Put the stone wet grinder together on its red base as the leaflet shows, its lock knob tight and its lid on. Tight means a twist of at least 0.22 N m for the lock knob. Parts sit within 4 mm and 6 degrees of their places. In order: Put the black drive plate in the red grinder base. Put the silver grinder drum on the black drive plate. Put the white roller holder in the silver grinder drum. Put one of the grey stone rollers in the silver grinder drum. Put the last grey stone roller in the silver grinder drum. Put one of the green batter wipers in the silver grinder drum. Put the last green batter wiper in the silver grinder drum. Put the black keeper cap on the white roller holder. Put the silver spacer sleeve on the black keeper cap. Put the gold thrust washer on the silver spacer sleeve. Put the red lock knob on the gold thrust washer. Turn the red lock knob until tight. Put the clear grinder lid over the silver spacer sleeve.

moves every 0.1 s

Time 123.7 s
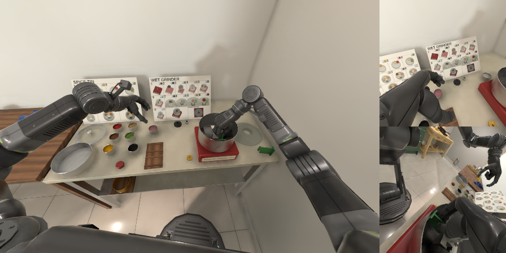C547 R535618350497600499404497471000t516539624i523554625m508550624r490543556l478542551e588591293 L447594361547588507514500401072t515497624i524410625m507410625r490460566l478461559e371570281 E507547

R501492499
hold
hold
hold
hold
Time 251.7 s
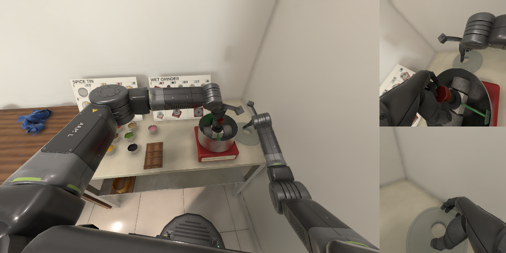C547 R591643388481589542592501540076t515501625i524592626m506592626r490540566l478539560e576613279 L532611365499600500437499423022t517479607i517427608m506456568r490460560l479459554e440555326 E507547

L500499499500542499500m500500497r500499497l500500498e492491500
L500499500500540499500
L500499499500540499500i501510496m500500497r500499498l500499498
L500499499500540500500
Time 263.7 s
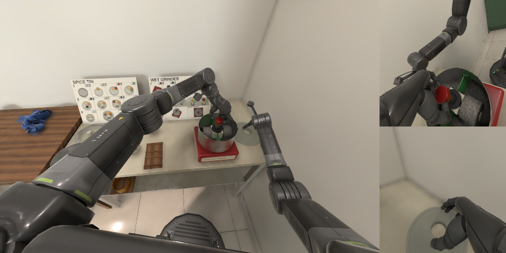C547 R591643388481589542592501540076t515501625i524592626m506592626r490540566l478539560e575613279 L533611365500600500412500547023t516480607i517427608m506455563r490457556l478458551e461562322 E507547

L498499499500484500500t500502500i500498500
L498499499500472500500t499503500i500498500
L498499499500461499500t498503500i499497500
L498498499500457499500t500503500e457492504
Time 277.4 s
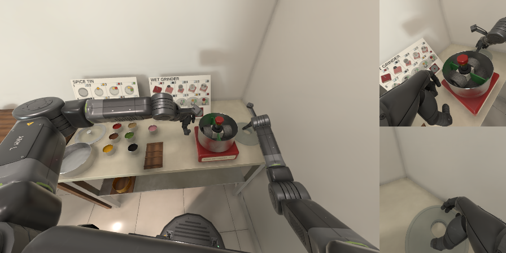C547 R592646389481589542592501540076t515501625i524592626m506592626r490540566l478539560e576613279 L496608350526596493472501404029t516484607i516423608m506457574r490460566l479461559e399560314 E507547

R500502498 L450520478497479489500
R500501498 L452523479498479489500
R500501499 L460526481499481490500
R500501499500500499500 L468526484500483491500
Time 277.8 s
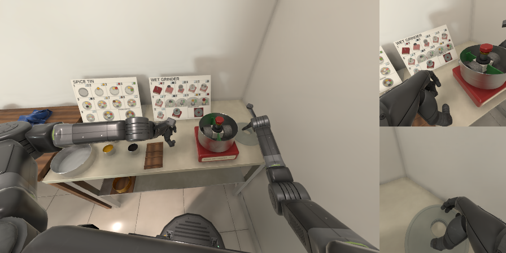C547 R592647389481589542592500540076t515501625i524592626m506592626r490540566l478539560e576614279 L478617343541591500500500400029t516484607i516423608m506457574r490460566l479461559e382567298 E507547

R501502500 L478522489500487494500
R501502499 L485516493500492496500
L493508496500496498500
hold
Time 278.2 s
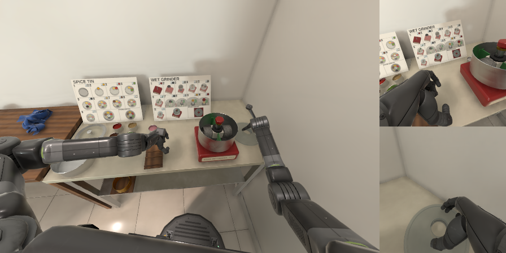C547 R592648389482589542592500540076t515501625i524592626m506592626r490540566l478539560e576614279 L471624340547588506513500401029t516484607i516423608m506457574r490460566l479461559e377571291 E507547

hold
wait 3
L501499499
R501499499 L502499500
hold
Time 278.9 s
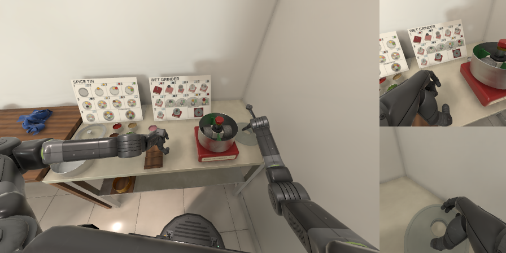C547 R592647389482589542592500540076t515501625i524592626m506592626r490540566l478539560e576614279 L472624340547588506514500401029t516484607i516423608m506457574r490460566l479461559e377571291 E507547

hold
hold
R501510499
R501521499
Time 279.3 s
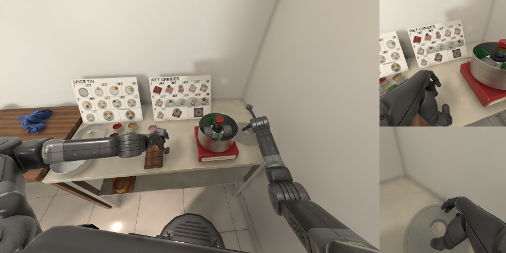C547 R592649389482589542592500540076t515501625i524592626m506592626r490540566l478539560e576614279 L472624340547588506514500401029t516484607i516423608m506457574r490460566l479461559e377571291 E507547

R500525499
R500520499
R500512499
hold
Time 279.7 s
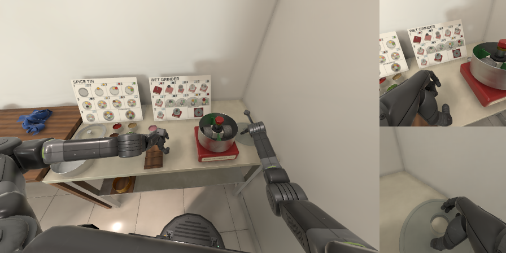C547 R592657389482589541592500540076t515501625i524592626m506592626r490540566l478539560e574614279 L472624340547588506514500401029t516484607i516423608m506457574r490460566l479461559e377571291 E507547

hold
hold
Rt500504500i500496500m500495500
hold
Rt500504500i500496500m500495500
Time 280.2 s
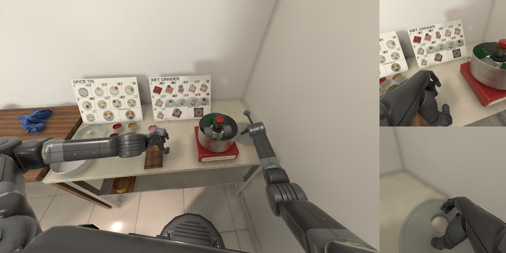C547 R592657389482589542592500540069t515504624i524589625m506588626r490540566l478539560e574614279 L472624340547588506514500401029t516484607i516423608m506457574r490460566l479461559e377571291 E507547

Rt500504500i500495500m500495500
Rt500504500m500495500
Rt500504500i500495500m500495500
Rt500504500i500495500m500495500
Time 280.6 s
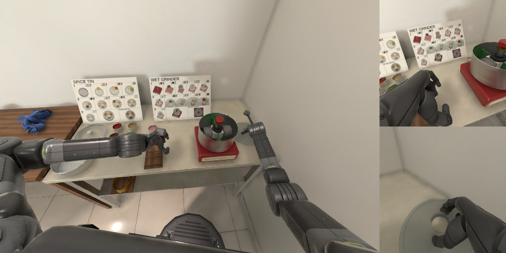C547 R592657389482589542592500540060t515508625i524585625m506583626r490540566l478539560e574614279 L472624340547588506514500401029t516484607i516423608m506457574r490460566l479461559e377571291 E507547

Rt500504500i500495500m500495500
Rt500504500i500495500m500499500
Rt500504500i500495500
Rt500499500i500495500
Rt500507500i499497500m500495499l501500499
Rt501516498i499493499m500491498r500500497l501500497
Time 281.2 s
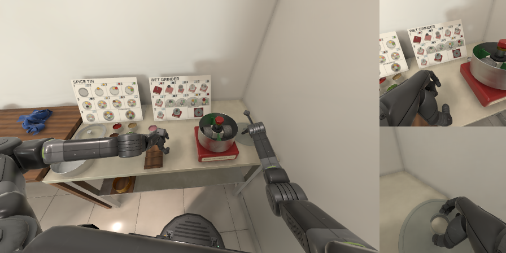C547 R592657389482589542592500540053t515511625i524578626m506579625r490540566l479539559e574614279 L472624340547588506514500401029t516484607i516423608m506457574r490460566l479461559e377571291 E507547

Rt501524496i499491498m500489497
R500493499i499490498r500500497
R500482499t501523496i499488498m500488497r500500497l501501497
R499468499500498500500m500487497
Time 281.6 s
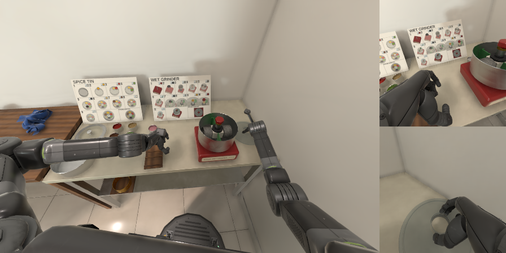C547 R592655389482589541592500540051t515513624i524578625m506579625r490540562l479539556e574614279 L472624340547588506514500401029t516484607i516423608m506457574r490460566l479461559e377571291 E507547

R496455497500496500500r500500497
R494447496500494501500r500501497l500500498e512494501
R493442496500492501500
R493441496500492500500t502523496r500501497l500500498
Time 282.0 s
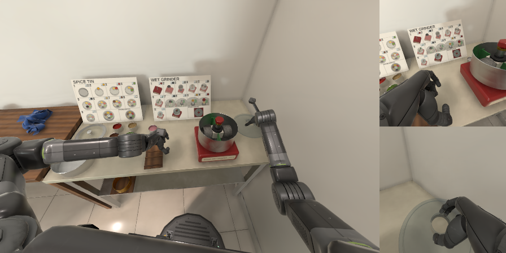C547 R589633387478589540588500548051t515513624i524578625m507579625r490540559l479540553e578613279 L472624340547588506514500401029t516484607i516423608m506457574r490460566l479461559e377571291 E507547

R492441496500492500500
R490442495500492500500
R486443493500491500500r500501499l500501499
R479446490500490500500
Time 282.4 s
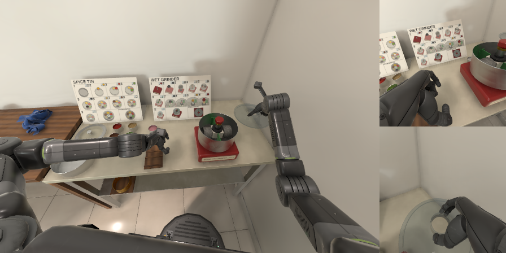C547 R584611385474589537582500557051t515513624i524578625m507579625r490541557l478540552e581608283 L472624340547588506514500401029t516484607i516423608m506457574r490460566l479461559e377571291 E507547

R472450488500490500500e502487512
R464458485500490501500r500501499l500501499
R457468481500490501500
R451479479500490500500
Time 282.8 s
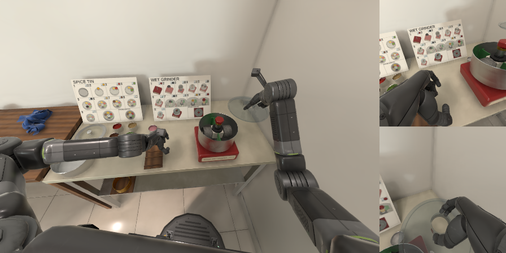C547 R569596379469589534573500568051t515513624i524578625m507579625r490542556l478542551e580605287 L472624340547588506514500401029t516484607i516423608m506457574r490460566l479461559e377571291 E507547

R448489478500491500500
R448496477500492500500e490505499
R447499477499492501500e495504499
R450501478499492501500e498501500 L501499499
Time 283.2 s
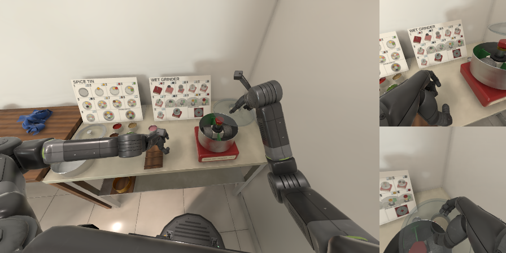C547 R548594371466589530565500576051t515513624i524578625m507579625r490542556l478542551e576607287 L472624340547588506514500401029t516484607i516423608m506457574r490460566l479461559e377571291 E507547

R453502479500493501500e498500501
R463502483500494500500e497500501
R475504488500496500500e499501500
R487504494t503523496r499501500e501500500
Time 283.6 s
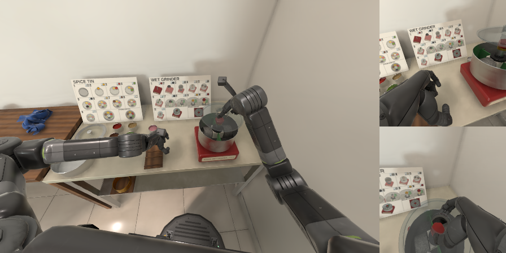C547 R535596365464589528560500580051t515513624i524578625m507579625r490542556l478542551e575607287 L472624340547588506514500401029t516484607i516423608m506457574r490460566l479461559e377571291 E507547

R495502497500499501500e503499499
hold
hold
hold
hold
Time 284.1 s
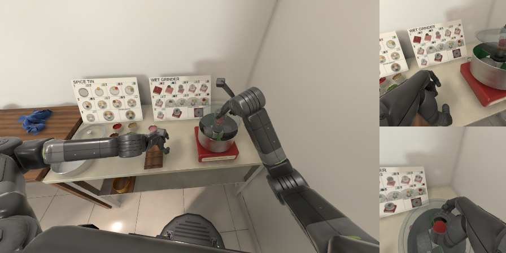C547 R534597365463589527560500580051t516513624i524578625m507579625r490543556l478542551e575607287 L472624340547588506514500401029t516484607i516423608m506457574r490460566l479461559e377571291 E507547

R501507499499500498500
R502516499498500497500
R502525499
R502528499
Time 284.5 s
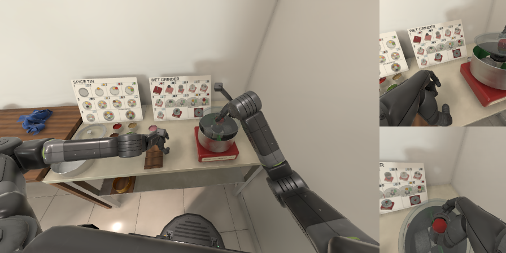C547 R534602365466590526560500580051t516513624i524578625m507579625r490543556l478542551e576609285 L472624340547588506514500401029t516484607i516423608m506457574r490460566l479461559e377571291 E507547

R501526498
R501520498
R500513499
R500508499
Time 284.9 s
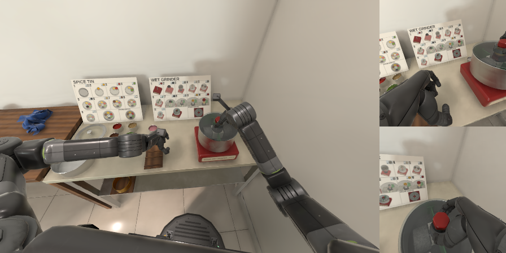C547 R534612365466590526560500580051t516513624i524578625m507579625r490543556l478542551e576613280 L472624340547588506514500401029t516484607i516423608m506457574r490460566l479461559e377571291 E507547

R501504499
hold
hold
Rt500523496
hold
hold
R501499499500500500500
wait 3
R501499499
L501499499
hold
hold
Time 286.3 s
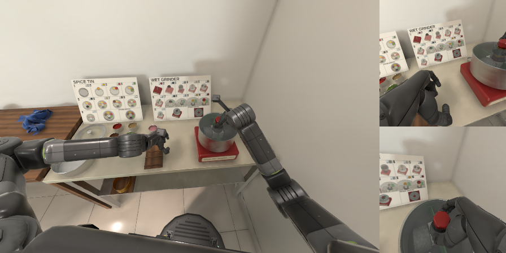C547 R534612365466590526560500580051t516512624i524578625m506579625r490543556l478542551e576613280 L472624340547588506514500401029t516484607i516423608m506457574r490460566l479461559e377571291 E507547

Rt500516498i499492499m499492498
R501500499t500505500i500498500m500498500
R501501499t500499500i500501500m500501500
Rt500499500i500502500
Rt500499500i500502500m500502500
Rt500498500i500502500m500503500
Rt500494500i500506500m500507500r500499502l500499501
Rt499490500i500512500m500515500r500497503l500499503
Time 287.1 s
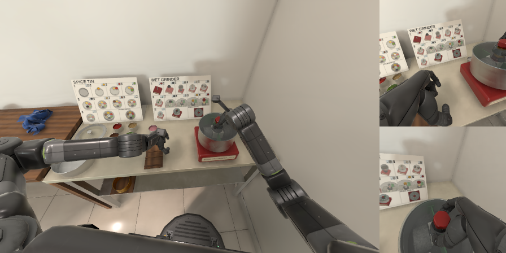C547 R534613365466590526560500580058t516508624i524582625m507582625r490543556l478541551e576613280 L472624340547588506514500401029t516484607i516423608m506457574r490460566l479461559e377571291 E507547

R501500499t499490500i499512500m500518500r500498506l501498506
Rt499494500m499516500r500500504
Rm499511500r500500503l501500502
Rr500500502l500500502
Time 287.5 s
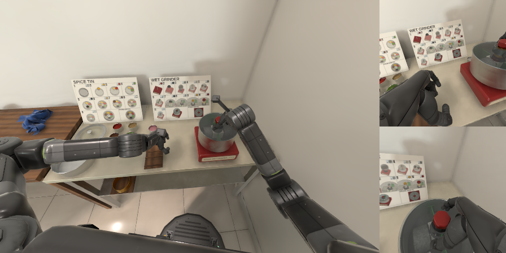C547 R534613365466590526560499580083t515499624i524594625m507600625r490541562l479540556e576613280 L472624340547588506514500401029t516484607i516423608m506457574r490460566l479461559e377571291 E507547

Rm499502500r500500502
Rm499499500r500500502
R502498499m499497500r500500502l500500502
R505490496m499496500r500500502
R509480493m499495501l501500501
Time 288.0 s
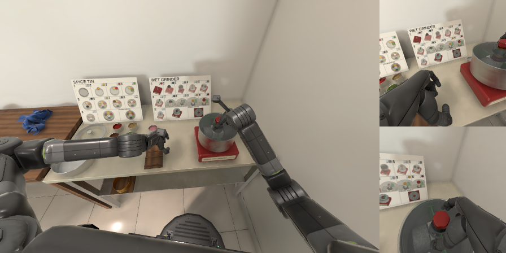C547 R535612364466590526560500580083t515499625i523594625m506599625r490541565l478539559e577613280 L472624340547588506514500401029t516484607i516423608m506457574r490460566l479461559e377571291 E507547

R513469490m500495501l501500501
R516461487r500499501
R519455486
R519453485
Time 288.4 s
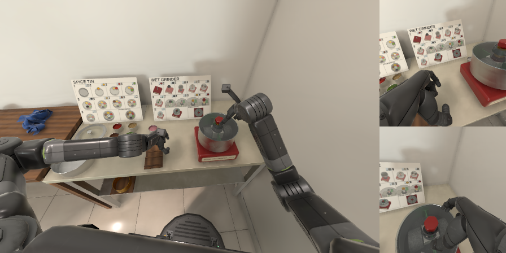C547 R540598360466590526560500580080t515499625i523594625m506595626r490540566l479539560e579609283 L472624340547588506514500401029t516484607i516423608m506457574r490460566l479461559e377571291 E507547

R518456486
R515462488e509480514
R512472491
R508480494
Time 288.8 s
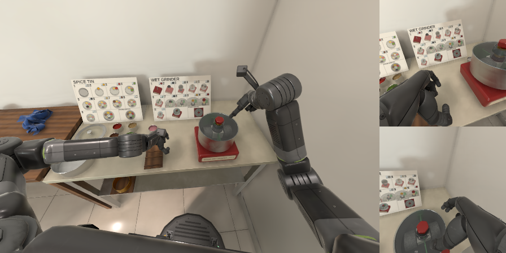C547 R546584356465590526560500580080t515499625i523594625m506595626r490540566l479539560e583601289 L472624340547588506514500401029t516484607i516423608m506457574r490460566l479461559e377571291 E507547

R504490496
hold
hold
R501499499
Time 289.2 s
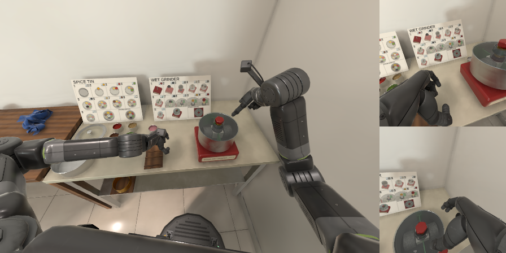C547 R547580355465590526560500580080t515499625i523594625m506595626r490540566l479539560e583600290 L472624340547588506514500401029t516484607i516423608m506457574r490460566l479461559e377571291 E507547

hold
hold
hold
hold
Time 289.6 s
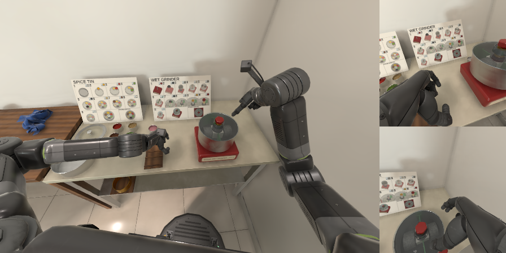C547 R547580355465590526560500580080t515499625i523594625m506595626r490540566l479539560e583600290 L472624340547588506514500401029t516484607i516423608m506457574r490460566l479461559e377571291 E507547

hold
